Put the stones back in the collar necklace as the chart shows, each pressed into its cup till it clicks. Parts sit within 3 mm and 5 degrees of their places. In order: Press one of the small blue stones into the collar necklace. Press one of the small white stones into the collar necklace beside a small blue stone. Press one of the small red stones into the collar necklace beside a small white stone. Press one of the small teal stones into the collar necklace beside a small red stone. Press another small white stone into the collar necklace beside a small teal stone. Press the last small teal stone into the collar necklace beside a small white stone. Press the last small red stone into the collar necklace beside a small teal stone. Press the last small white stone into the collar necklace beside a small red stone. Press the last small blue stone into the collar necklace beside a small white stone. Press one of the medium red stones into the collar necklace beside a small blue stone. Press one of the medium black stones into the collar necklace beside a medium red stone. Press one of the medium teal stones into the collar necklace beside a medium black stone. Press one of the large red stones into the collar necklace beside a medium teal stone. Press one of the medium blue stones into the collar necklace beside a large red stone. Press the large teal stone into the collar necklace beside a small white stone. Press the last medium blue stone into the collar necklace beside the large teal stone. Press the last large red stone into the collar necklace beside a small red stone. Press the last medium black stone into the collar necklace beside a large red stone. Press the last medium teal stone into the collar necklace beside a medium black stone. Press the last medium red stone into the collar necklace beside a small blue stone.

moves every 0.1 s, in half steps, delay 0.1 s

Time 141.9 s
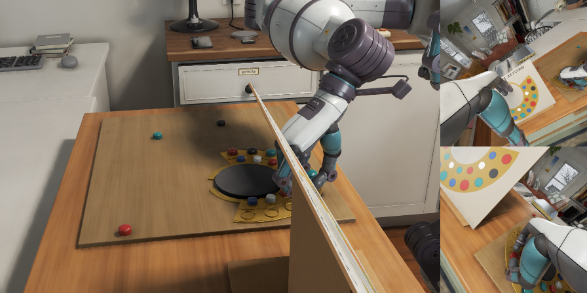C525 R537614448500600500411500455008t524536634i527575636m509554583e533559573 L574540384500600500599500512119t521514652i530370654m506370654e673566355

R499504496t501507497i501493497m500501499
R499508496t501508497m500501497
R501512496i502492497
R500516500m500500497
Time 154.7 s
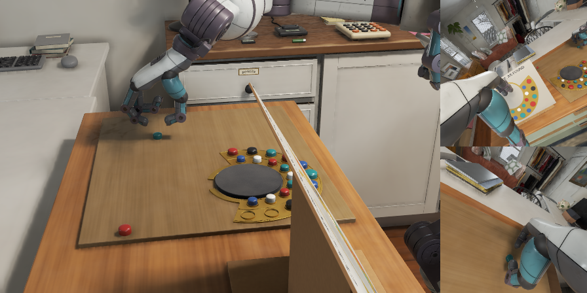C525 R468612518500600500400500506019t524531633i526585635m509555593e541561623 L574540384500600500599500512119t521514652i530370654m506370654e673567355

hold
hold
hold
R497514497t500502500i500498500
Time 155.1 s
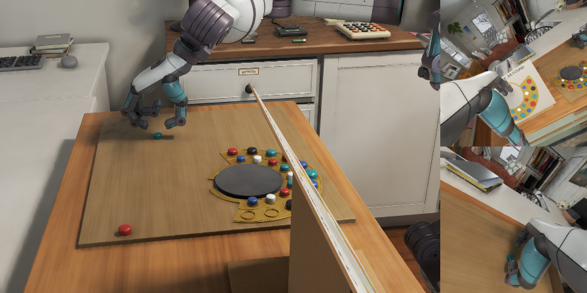C525 R467613518500600500400500506019t524531633i526585635m509555593e541561623 L574540384500600500599500512119t521514652i530370654m506370654e673567355

R495524497t500505500i500495500
R497526497
R498516499i501495500
R500508500i501495500
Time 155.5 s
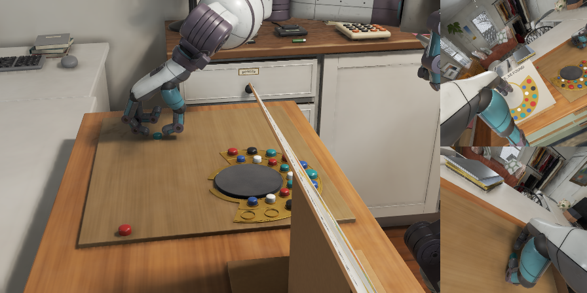C525 R467617517500600500400500506012t524535634i526581635m509555593e540563622 L574540383500600500599500512119t521514652i530370654m506370654e673567355

Rt500501500i501495500
Rt500502500i500495500
Rt500503500i500495500
Rt500504500i500495500
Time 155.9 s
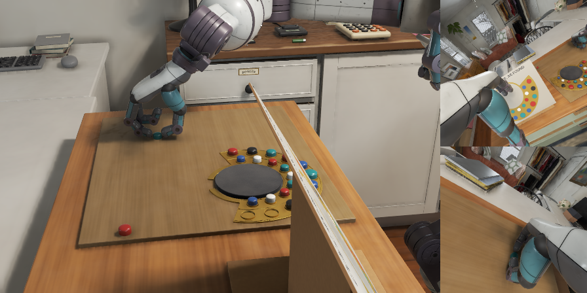C525 R467618518500600500400500506007t524537634i527575635m509555593e540564622 L574540384500600500599500512119t521514652i530370654m506370654e673567355

Rt500504500i501495500
Rt500500499i500499499
R500500500t500502498i500497498m500500498
R500492500t501504497i501496497m500499496
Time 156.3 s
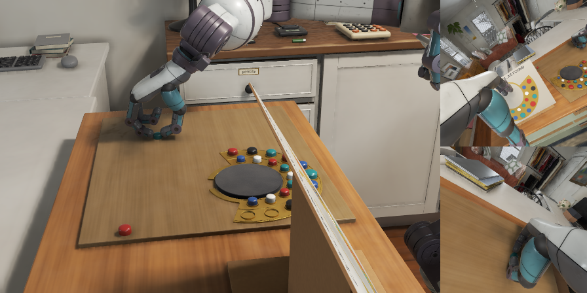C525 R467617518500600500400500506005t524538634i527572636m509555593e540564622 L574540384500600500599500512119t521514652i530370654m506370654e673567355

R503480497e499482496
R514468479t501506498i501494498m500500496
R530462456500502500500t500504499i500496499m500500496
R547474430m500500496
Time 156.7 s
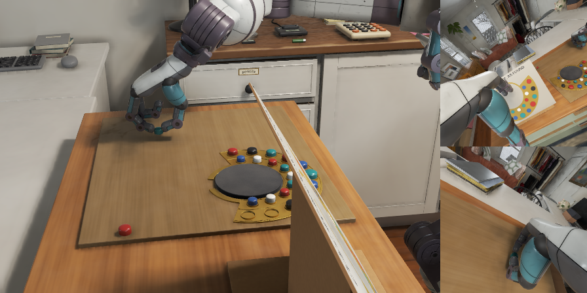C525 R468613515500600500400500506004t524538633i527572636m509554588e540561622 L574540384500600500599500512119t521514652i530370654m506370654e673566355

R558486412500504500500t500503499i501497498m500500496e480486435
R565498401e478488424
R565498401502504501500e480488418
R566500404t500504499e482496419
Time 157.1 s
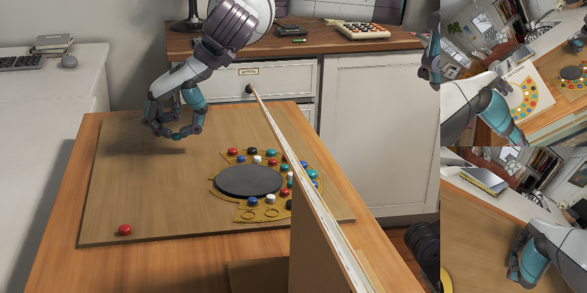C525 R480610498499600499400500508004t524538633i527572636m509554584e537559610 L574540383500600500599500512119t521514652i530370654m506370654e673566355

R566500404500502500500t500503499e485494415
R566502404501502498500t500504499e487498414
R565500401t500503499e491494409
R565502401501504498500e494498405
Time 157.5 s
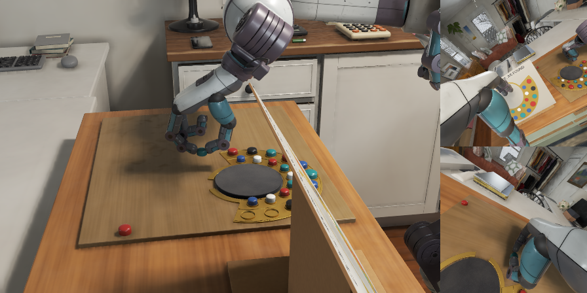C525 R493610478500600500401500510004t524538634i527572636m509554583e533558593 L574540384500600500599500512119t521514652i530370654m506370654e673566355

R565500401t500504498i500496498m500501499e498496404
R566500404500504500500t501505498m500501498e501500399
R566500404i501495498m500501497e506498398
R564500403500502500500t501506498e510500399
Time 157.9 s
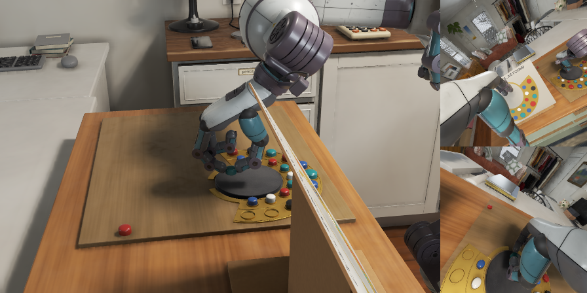C525 R507610459500600500401500513005t524538634i527572636m509555582e533557573 L574540384500600500599500512119t521514652i530370654m506370654e673566355

R562500405500502500500m500500498e515500396
R557502418m500500498e517488411
R546504433499502502500e519468426
R527510461e514472456
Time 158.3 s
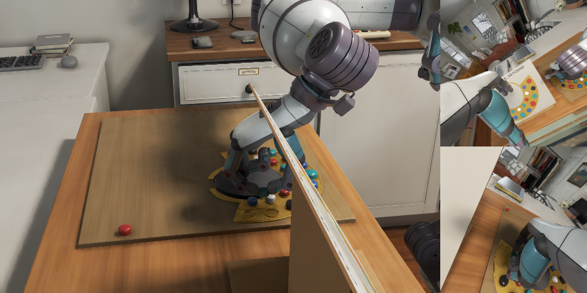C525 R519611441500600500401500514005t524539634i527572636m509555579e536557554 L574540383500600500599500512119t521514652i530370654m506370654e673566355

R512516485e506488483
R500518500
R498512501t500504499i500496498
Rt500502499i500497498m500500502
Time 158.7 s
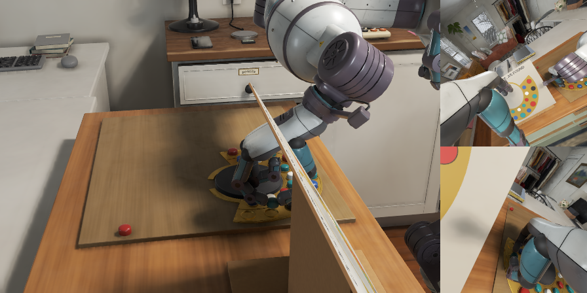C525 R521613437499600500401499515005t524539634i527572636m509555579e538553548 L574540384500600500599500512119t521514652i530370654m506370654e673566355

Rm500500504
Rm500499504
Rm500499503
hold
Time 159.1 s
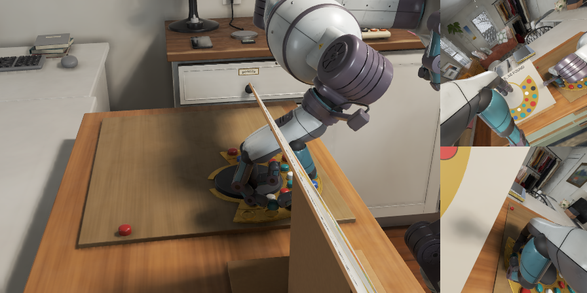C525 R521614437499600500401499515005t524538634i527572635m509555583e537554548 L574540383500600500599500512119t521514652i530370654m506370654e673566355

R498502499t501505498i501496498m500500502
R497506495t501508497i501493497m500501499
R497510495m500501497
R499512498t501509497
R500514500i502492496m500500497
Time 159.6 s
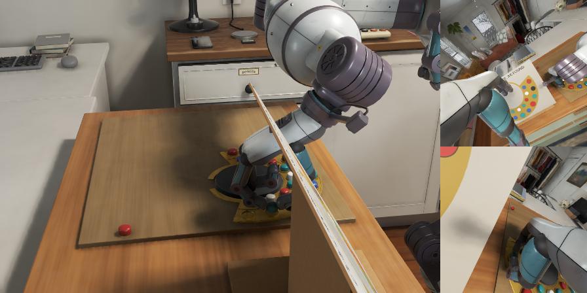C525 R521615437499600500401500515005t524538634i527572636m509555582e537554547 L574540384500600500599500512119t521514652i530370654m506370654e673566355

R500520500
R500524500i502491495
R500528500t501510496i501489495m500501499
R498520499t501512495i501488494
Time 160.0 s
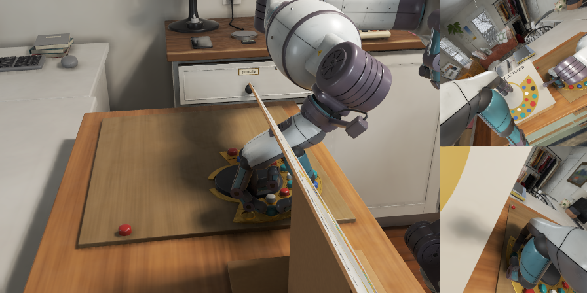C525 R521617437499600499401499515005t524539633i528572636m509555580e537556548 L575540384499600500599501512119t521514652i530370654m506370654e673566355

R500506500t501514495i502487494
R500500500t502515495i503485493
R500500500t502517493i503484491
Ri503484491
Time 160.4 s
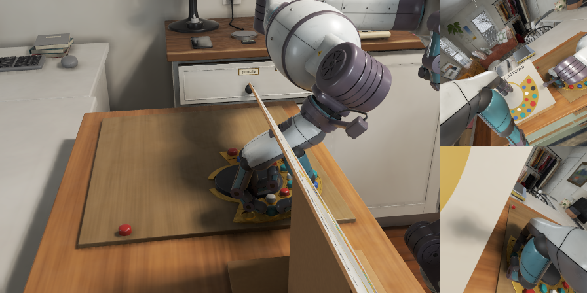C525 R521617437500600500401500515005t524539633i527573636m509556579e537556548 L574540383500600500599500512119t521514652i530370654m506370654e673567355

hold
hold
R500500500t502513495i503488494
R500496500t501504498i501496498
R500484500t500499500i500501500e501488496
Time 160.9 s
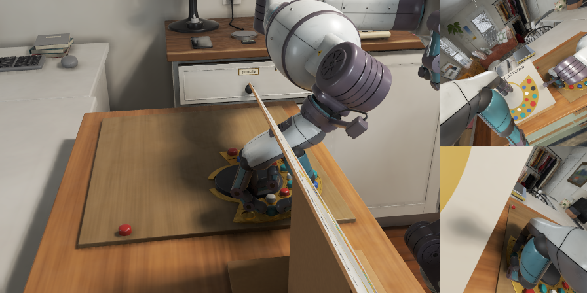C525 R521617437499600500401500515005t524539634i527572636m509556579e537556548 L574540384500600500599500512119t521514652i530370654m506370654e673566355

R496472501e501478504
R479464517500490500500t499498500
R458466535501480498500t500496500i499506500m500499505
R435478545501470498500t500494500i499509499m500498509
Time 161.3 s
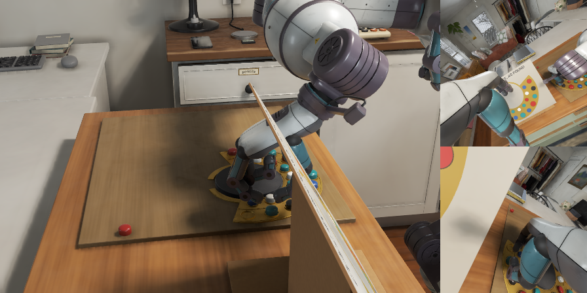C525 R518611438499600500401499510007t524538633i527573636m509556579e537553549 L575540383500600500599500512119t521514652i530370654m506370654e673566355

R420488539500466500500t501491501i499511499m500498509e487496575
R413496525500462500500t500494500m499500507e490502563
R415496511498462499500t500498500m499500505e493506552
R416498497498462499500t500501499m500500504e494518531
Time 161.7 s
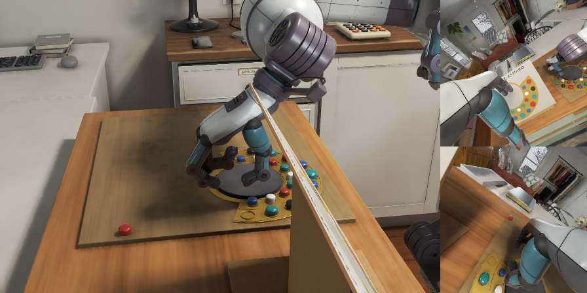C525 R503609445500600501401500487020t524530634i526585635m509554590e535552563 L574540384500600500599500512119t521514652i530370654m506370654e673567355

R419500487498464501500e496518515
R421502477498464501500t500501500e498520501
R421500469498462501500e499520487
R421500461498462501500e501520471
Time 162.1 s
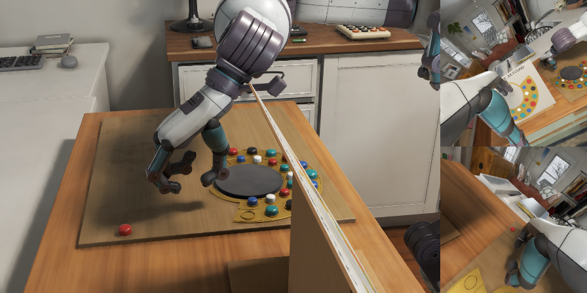C525 R487609442500600501408500462018t524531633i526585635m509554593e534554566 L574540384500600500599500512119t521514652i530370654m506370654e673567355

R423500455498462501500
R424500449498464501500
R427504448498464501500
R436506452498468501500
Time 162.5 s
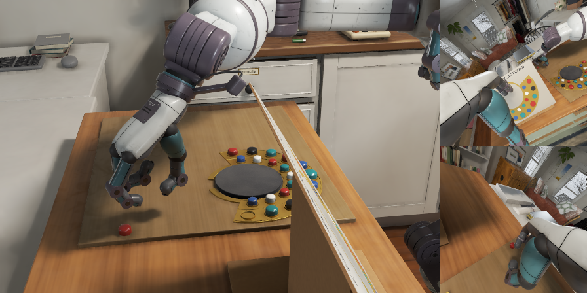C525 R471608433500600501420501439018t524531633i526585635m509554593e535559558 L574540384500600500599500512119t521514652i530370654m506370654e673566355

R450508462498474501500
R471516476498484501500
R488520489
R499520498
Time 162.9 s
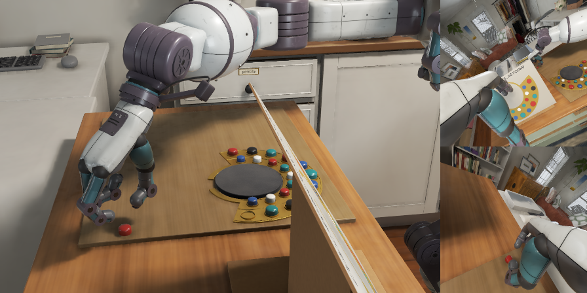C525 R463611427501600501431501428018t524531633i526585635m509554593e537564545 L574540383500600500599500512119t521514652i530370654m506370654e673566355

R500512500
Re499496504
hold
hold
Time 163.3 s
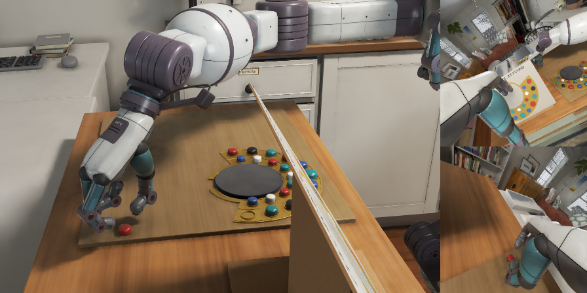C525 R463613427500600500431500428018t524531633i526585635m509554593e537565545 L574540384500600500599500512119t521514652i530370654m506370654e673567355

hold
hold
R499516498t500503500i500496500
R497530495t500505500i500495500
R497532495i500495500
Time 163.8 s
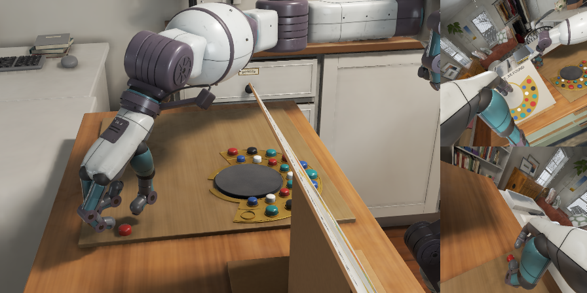C525 R462614427500600500431500428017t524532633i526585635m509554593e537565545 L574540384500600500599500512119t521514652i530370654m506370654e673567355

R496518499i500495500
Ri501495500
Rt500501500i501495500
R502500501t500502500i501495500
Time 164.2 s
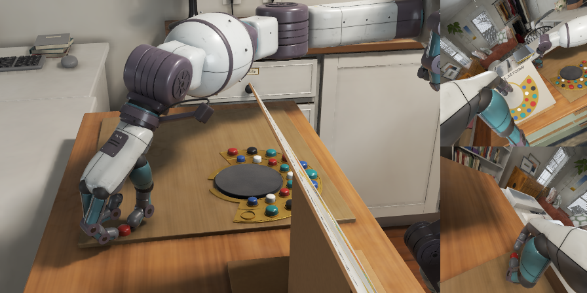C525 R462618426500600500431500428009t524536633i526578635m509554593e538568544 L574540383500600500599500512119t521514652i530370654m506370654e673567355

Rt500503500i500495500
Rt500504500i500495500
Rt500504500i500495500
Rt500501499i500498499
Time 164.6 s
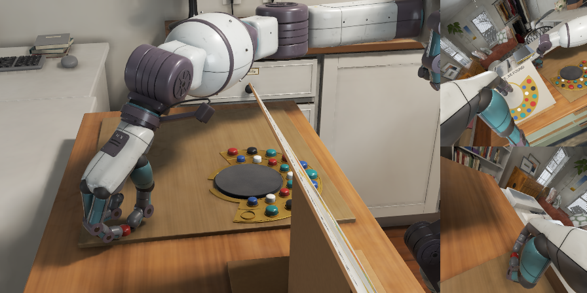C525 R462618426500600500431500428005t524538634i527573636m509554593e538568544 L574540383500600500599500512119t521514652i530370654m506370654e673567355

R500500500t501503497i501497497m500500497
R500492500t501504497i501496496m500499496
R504480501i501496497
R524466504t500506498i501494498m500500496
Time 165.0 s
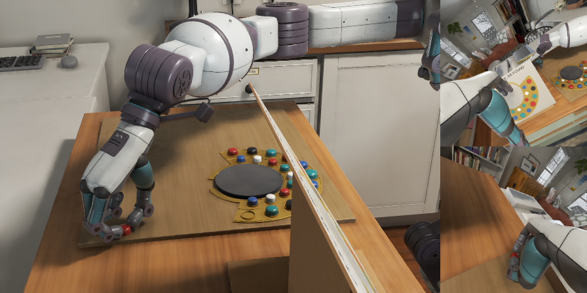C525 R462618426500600500431500428004t524538633i527572635m509554590e538567544 L574540383500600500599500512119t521514652i530370654m506370654e673567355

R549460509m500500496e490472545
R581468515m500500496e485472564
R602484520m500500496e486478577
R616498522e487488573
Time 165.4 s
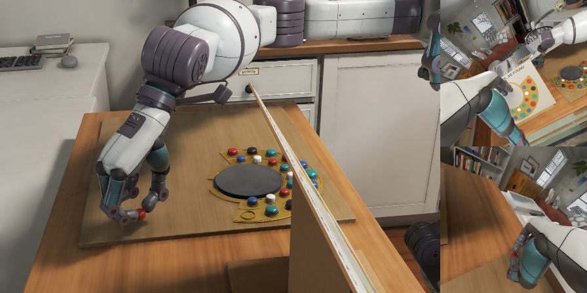C525 R471611428499600500431499428004t524538633i527572636m509554585e536563552 L574540383500600500599500512119t521514652i530370654m506370654e673567355

R618500522m500500496e490488562
R618502522e493488550
R614502521e496488540
R601504518m500501498e498492532
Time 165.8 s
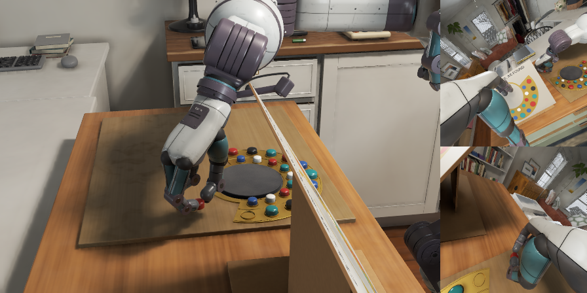C525 R494610432498600499431498428004t524538633i527572636m509554581e533560565 L574540384500600500599500512119t521514652i530370654m506370654e673567355

R581506515e498498522
R549514509e499504512
R520520503m500501499e499506502
R504518499
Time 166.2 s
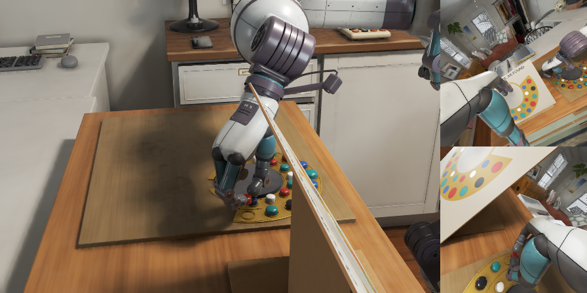C525 R511611435499600499431498428005t524538633i527572636m509555579e533559571 L574540384500600500599500512119t521514652i530370654m506370654e673567355

R501510498
hold
R500502500
hold
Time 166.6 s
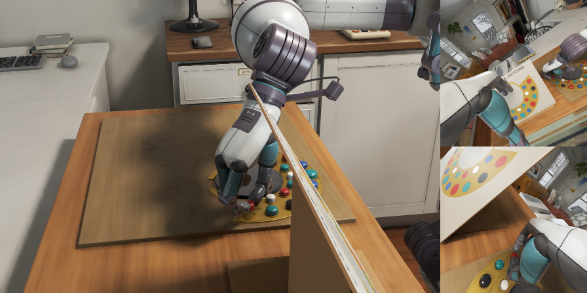C525 R511614435500600500431500428005t524538633i527572636m509555578e533560570 L574540383500600500599500512119t521514652i530370654m506370654e673567355

hold
R500506500t501509497i502490495m500500502
R501512498t502514495i503485492
R501516498t502516494i503484491m500500501
R499516498t502517493i503484490m500500499
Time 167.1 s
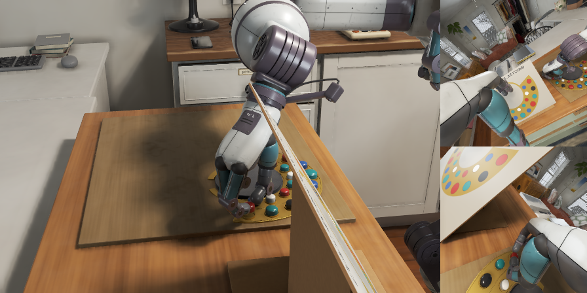C525 R511615435500600500431500428005t524538633i528572636m509555580e533561570 L574540384500600500599500512119t521514652i530370654m506370654e673567355

R500520500
R500524500i501484490
R500530500i497485491
hold
